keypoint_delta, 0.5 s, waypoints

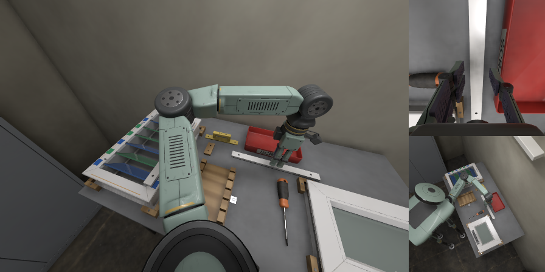R 283 430 324, 1 100 1, 34 -1 94, 42. Base. Head -4 44. Camera 489, 0 70 72, 100 0 0

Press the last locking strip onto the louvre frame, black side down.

R499536501500501501500501501
